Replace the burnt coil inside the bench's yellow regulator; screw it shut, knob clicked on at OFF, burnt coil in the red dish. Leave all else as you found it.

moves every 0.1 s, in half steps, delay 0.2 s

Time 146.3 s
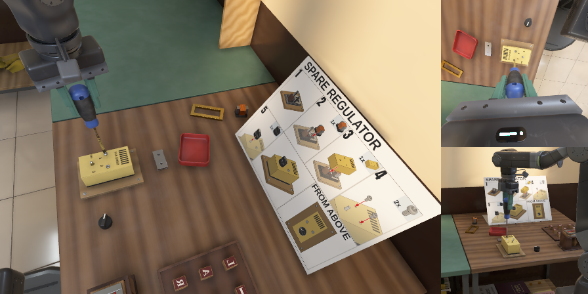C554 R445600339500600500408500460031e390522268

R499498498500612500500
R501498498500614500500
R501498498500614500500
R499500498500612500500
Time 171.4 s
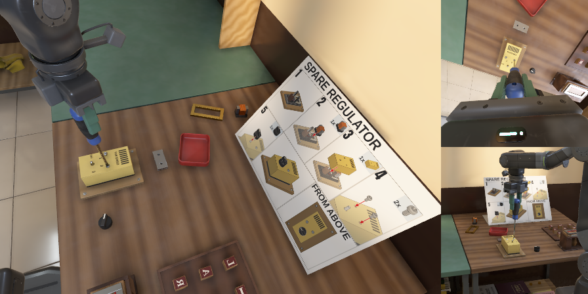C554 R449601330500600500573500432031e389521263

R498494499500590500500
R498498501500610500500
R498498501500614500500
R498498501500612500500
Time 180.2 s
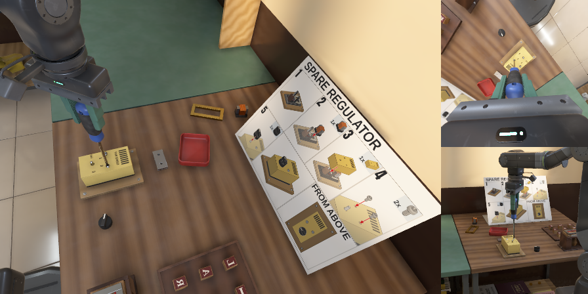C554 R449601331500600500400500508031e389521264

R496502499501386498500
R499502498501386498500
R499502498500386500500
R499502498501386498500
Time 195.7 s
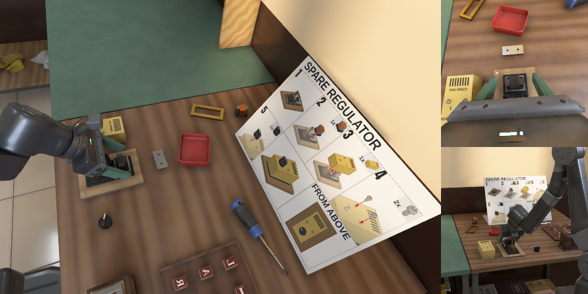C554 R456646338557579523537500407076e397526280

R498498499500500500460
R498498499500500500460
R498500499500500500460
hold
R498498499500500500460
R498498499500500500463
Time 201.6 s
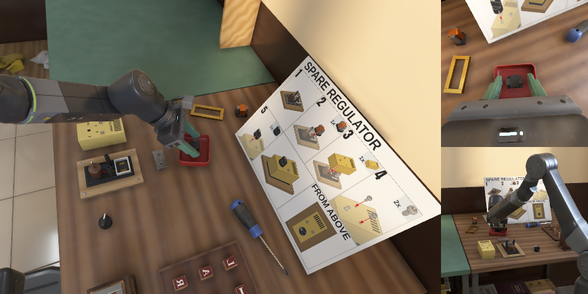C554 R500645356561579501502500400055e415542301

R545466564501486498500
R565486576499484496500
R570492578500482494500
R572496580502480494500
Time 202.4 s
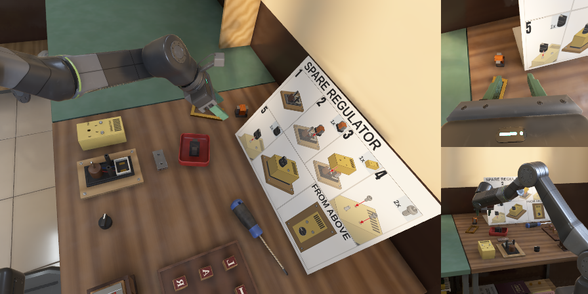C554 R522634385563576516525500403055e426560315

R531498535503490497500
R514494515
hold
hold
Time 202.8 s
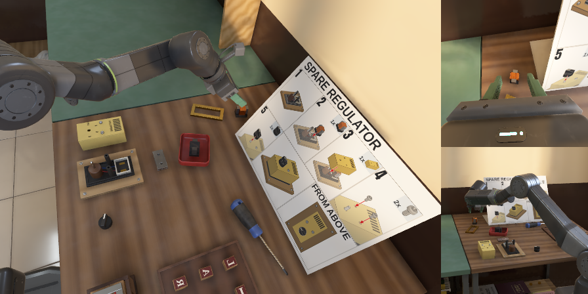C554 R531634396563575522533500406055e431570320

R499498498
R501500498
R504512499500502500500
R508528500500504500500
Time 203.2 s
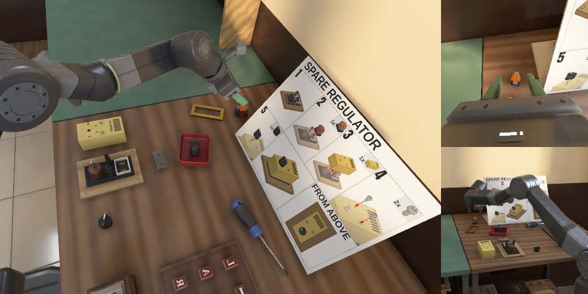C554 R532634396563574522533500406055e432570320

R514544502500506500500
R516550501500506500500
R516546501500506500500
R512538502
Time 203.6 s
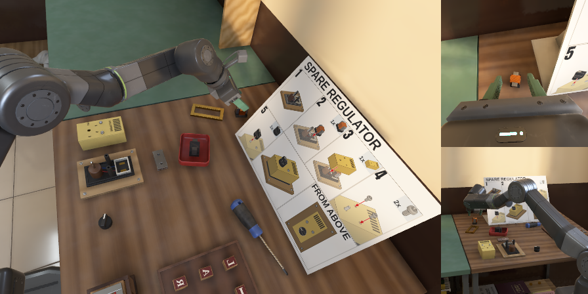C554 R535643397564575519529500404055e434577322

R508526500
R504514499
R502504499
hold
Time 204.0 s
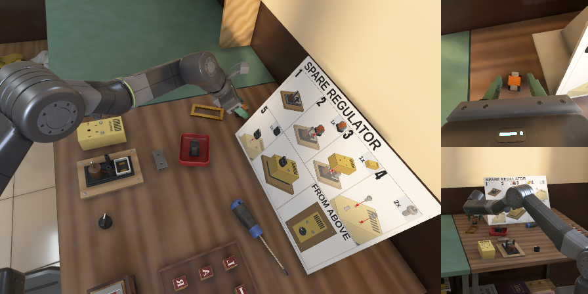C554 R537650397564575518528500404055e436582324

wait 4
R499496498
hold
hold
hold
R499498498501500498460
R499498498501500498460
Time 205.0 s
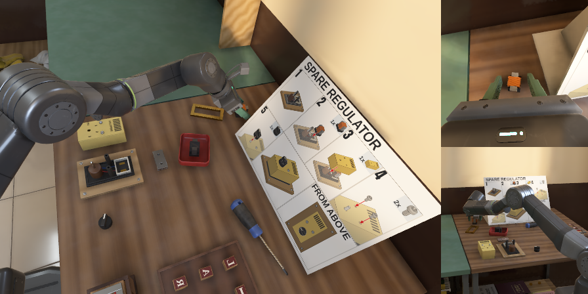C554 R537650397564575519528500404055e436583324

R497496497500500500460
hold
R499498498500500500460
hold
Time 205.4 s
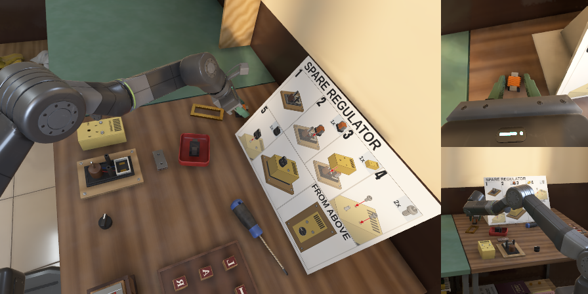C554 R537650397564574519528500404026e436582324

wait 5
R499494498
R499486498
R492460491500502500500
R481438480502506501500
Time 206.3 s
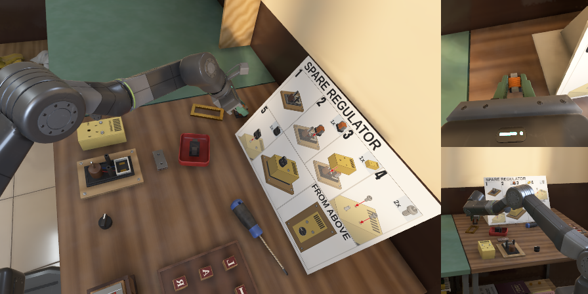C554 R537650397564574518528499404026e436582324

R461440450502522501500
R442458422500538500500
R428478405498548499500
R423492395500556500500
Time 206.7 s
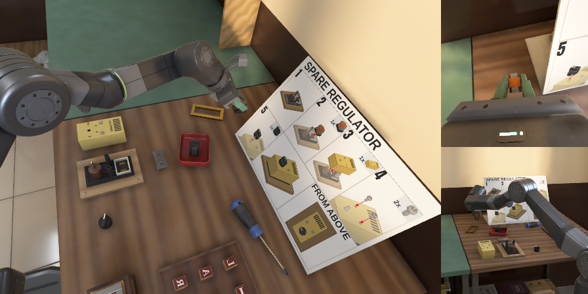C554 R531639390566574512517500401026e430567319

R422498393500560500500
R419498394498560499500
R419498394498560501500
R417498393499560502500
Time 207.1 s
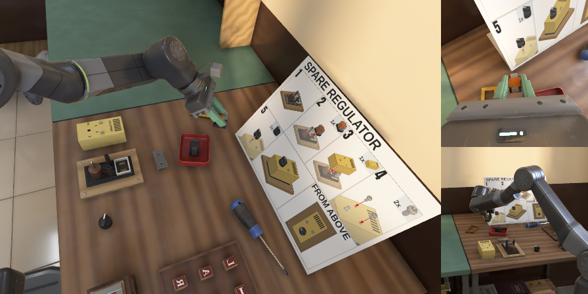C554 R515637367565574484476501403026e421555313

R417498393500560500500
R415500395500560500500
R414500397499560502500
R416502399498558501500
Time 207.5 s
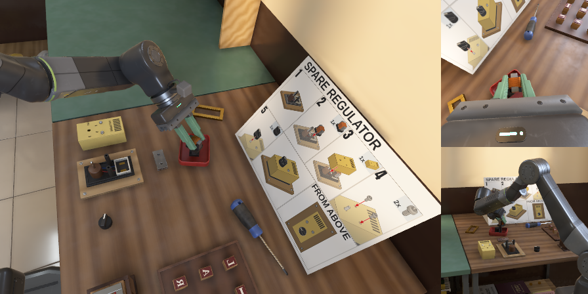C554 R497638344552574458436501423026e415547308

R422514407498554501500
R431530423499546502500
R458548454500528500500
R484556483500512500500
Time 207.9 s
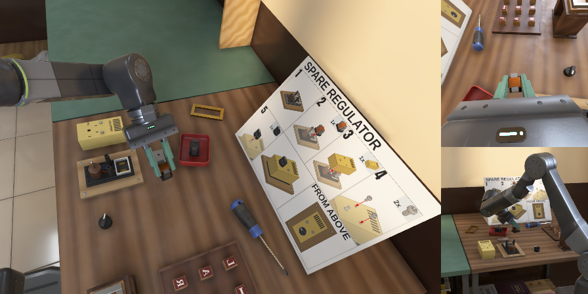C554 R480640324531574441411500455026e413542303

R497540497
R499516498
R499504498
hold
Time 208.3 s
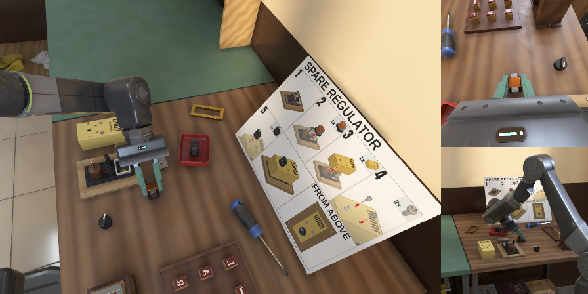C554 R476649320525574438407500463026e415545306

hold
hold
R498498499500500500524
hold
hold
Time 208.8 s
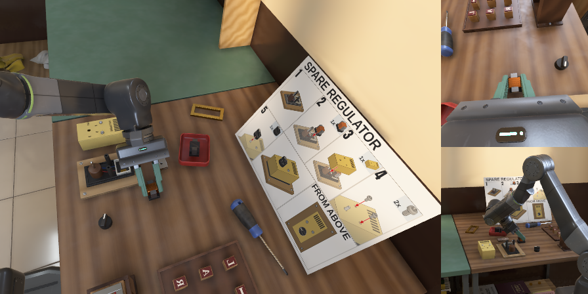C554 R476650320525574438407500463026e415546306

hold
hold
hold
R497484503500500500505
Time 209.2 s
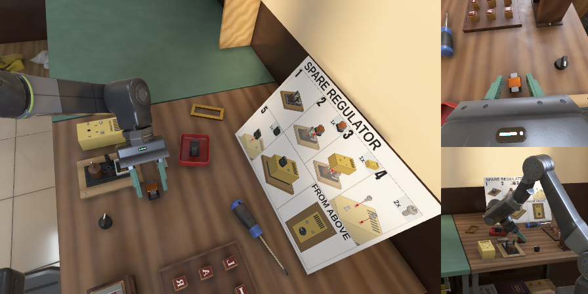C554 R476650320525574438407500463050e415546306

R495468511500496500500
R491448516502484501500
R490434518502468501500
R493444510504448501500
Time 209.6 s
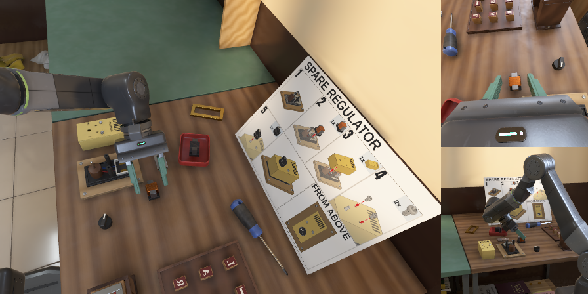C554 R475643322528575440409500458055e412543304

R496466501503432503500
R497482495503424503500
R496490493503422505500
R494494492503420505500
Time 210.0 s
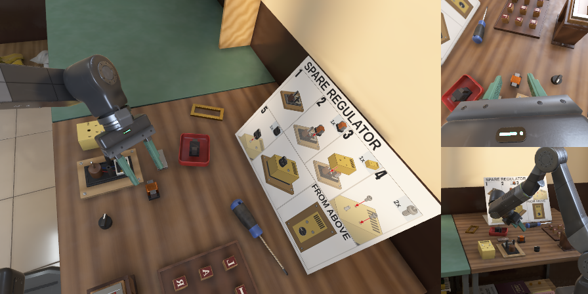C554 R474635324551577461439500421055e402532291

R492496491501420502500
R491496489501422502500
R490496491501426502500
R490496493502442501500
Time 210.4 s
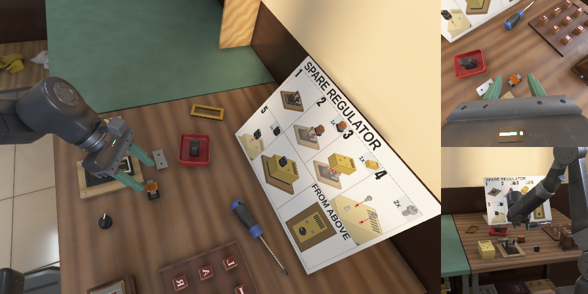C554 R473634322562578496495499400055e396524274

R492498493502462501500
R495498496502480501500
hold
R500500500500500500500
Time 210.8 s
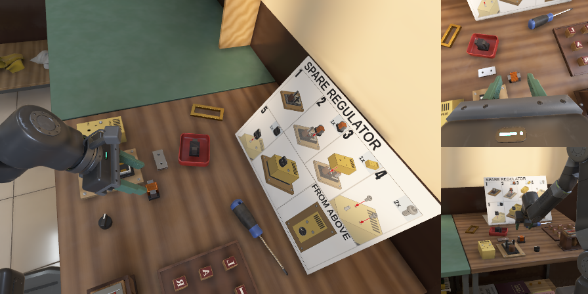C554 R472634321559579517527500404055e394522266

hold
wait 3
R500500500
hold
hold
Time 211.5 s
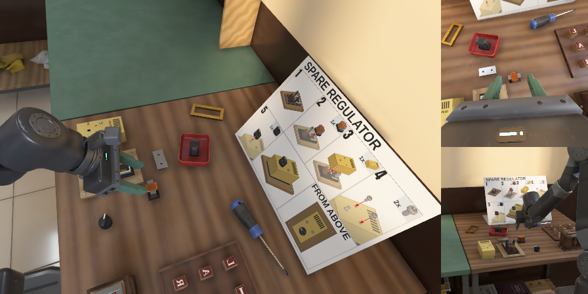C554 R472634321559579517527500404055e394522266

hold
R503514503
R509530505
R515544505
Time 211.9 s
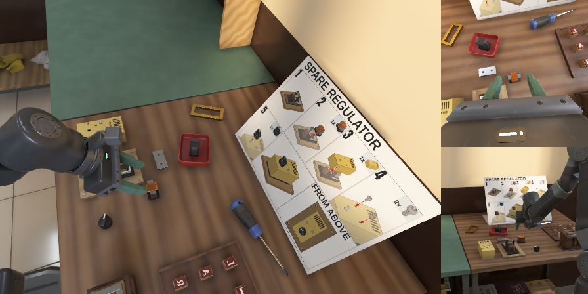C554 R472635321559579517527500404055e395522267

R517550505
R515548507500498500500
R513542506
R508528502
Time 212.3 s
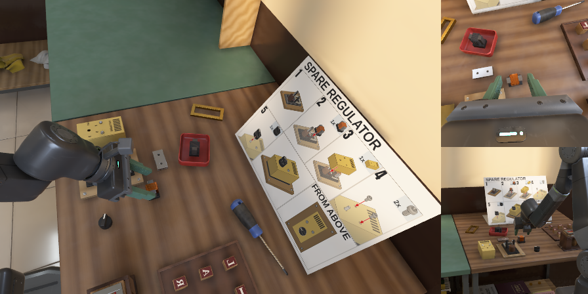C554 R476646322559579517528500404055e405526274

R504516501
R500506500
hold
hold
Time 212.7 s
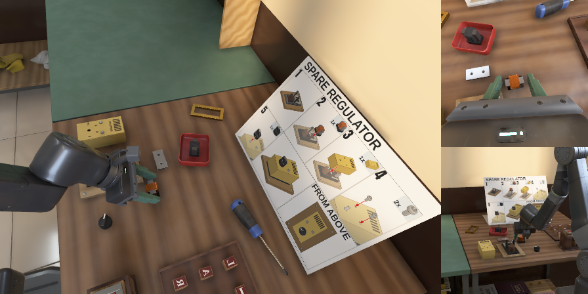C554 R477650323559579517528500404055e410528276

R500498500500500500460
R500498500500500500460
R498498499500500500460
hold
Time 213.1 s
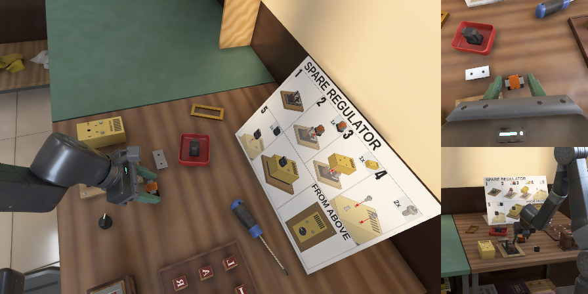C554 R478650323559579517528500404055e410528276

R498500499500500500461
hold
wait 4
R498496499
R500488500
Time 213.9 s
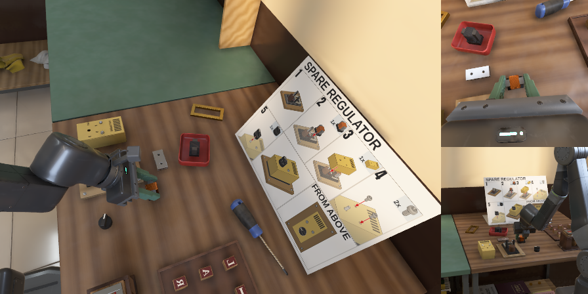C554 R477650323559579517528500404038e410528276

R500468500
R498448501
R490432505501500498500
R480426511
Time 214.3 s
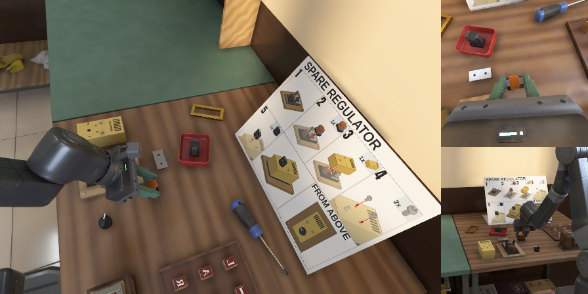C554 R478644323559579517528500404038e404526274

R458432527
R437448542
R423474554
R422498556
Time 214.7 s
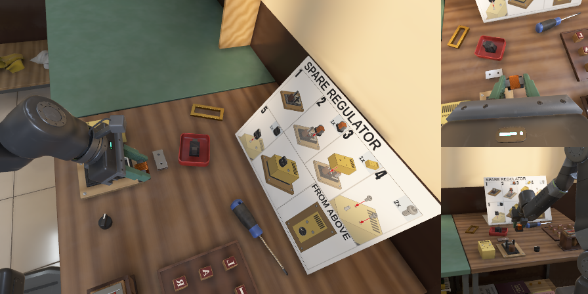C554 R469630329560578517528500404038e392522267

R444528541
R470550522
R487552509
R496544501
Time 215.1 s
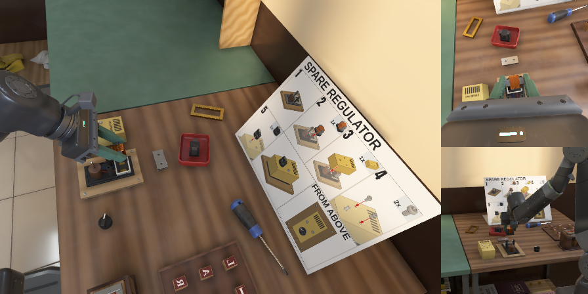C554 R457635338560578517528500404038e390523274

R499528498
R499512498
R498504499
R500500500
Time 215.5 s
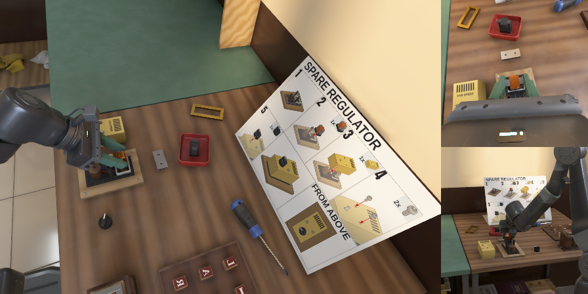C554 R456642338559579517528500404038e393525279

hold
hold
hold
R499502498
R499506498
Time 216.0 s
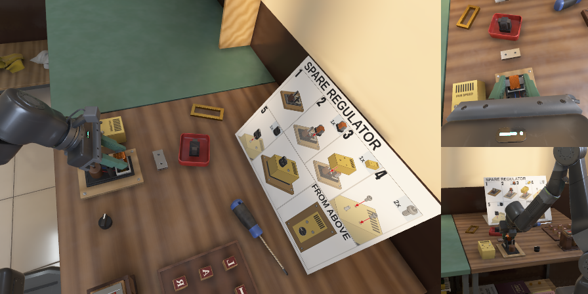C554 R456642338559579517528500404038e393525279

R498510499
R498514499
R499516498
R499512498
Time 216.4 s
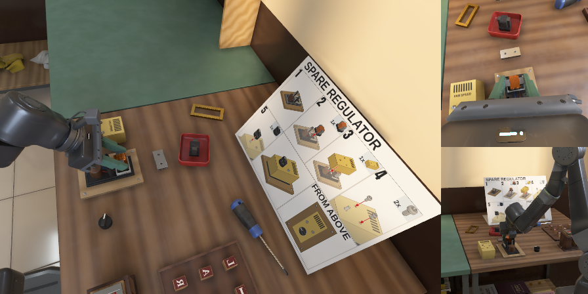C554 R456644338559579517528500404038e394526281

R498510499
hold
hold
hold
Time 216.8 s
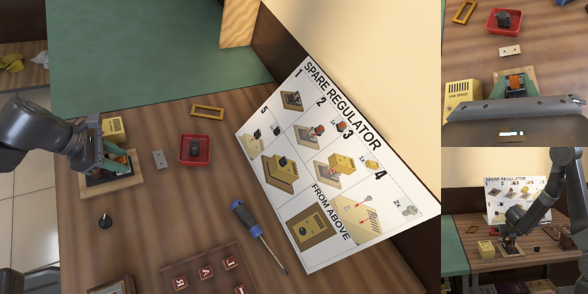C554 R456646338560578517528500404038e396527282

R498502499499500502512
hold
hold
hold
hold
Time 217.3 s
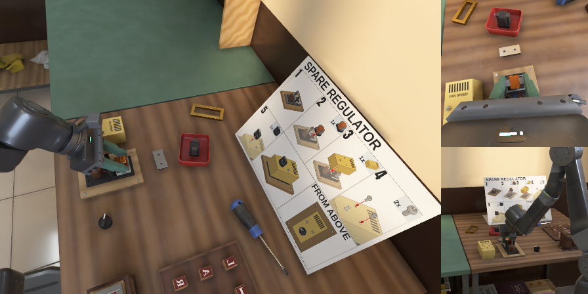C554 R456646338559579517528500404042e396527282

hold
hold
hold
R495484496500500500534
R487466496
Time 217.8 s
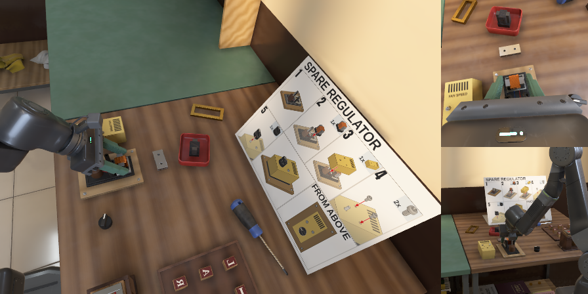C554 R456647338559579517528500404050e396527282

R473444500501500498500
R459434511501498498500
R441452536501494496500
R430478565502492492500
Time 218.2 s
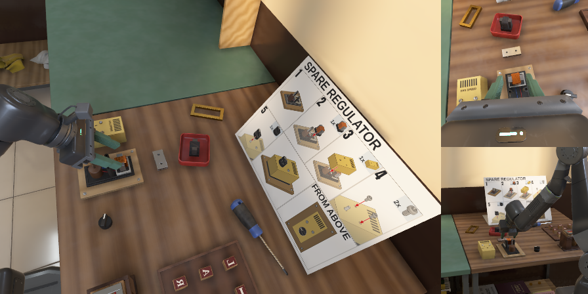C554 R451636339559578518529500404067e388523274

R428498580503492490500
R431508582502492492500
R447510563502492494500
R464506541503494497500
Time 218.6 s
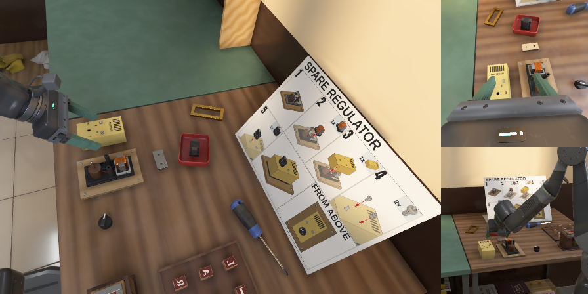C554 R435634355563574523534500406084e383525281

R482500519
hold
hold
R501500498
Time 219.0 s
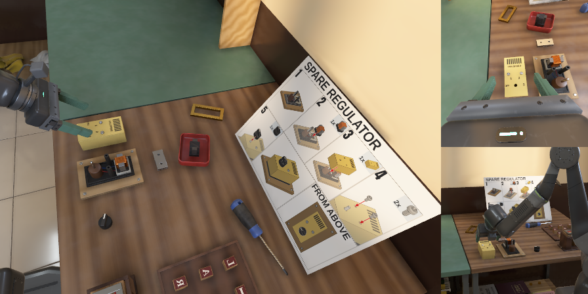C554 R430635361563573525537500407084e381526285

hold
hold
R506514500
R513530504
R517542505
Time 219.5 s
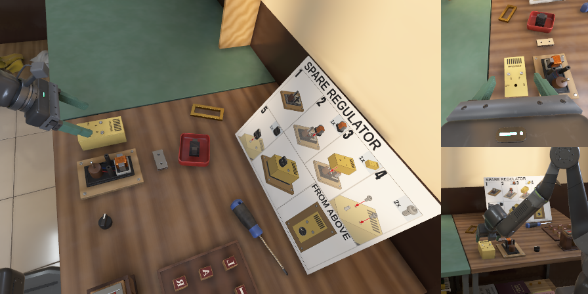C554 R431636361563573525537500407084e382527286

R519548506500502500500
R519548506
R517542507
R511528503
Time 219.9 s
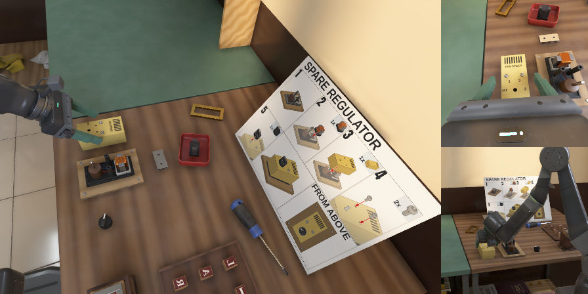C554 R435647363564573524536500407084e386531295

R506514502
R502504499
hold
hold
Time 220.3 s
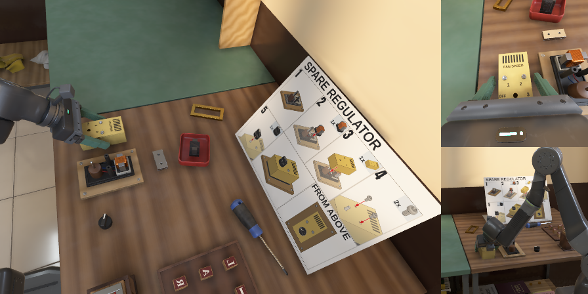C554 R437651363563573525536500407084e388534299

hold
R499500498500500500460
R499500498500500500460
R500498500500500500460
R500498500501500498460
R499498498501500498490
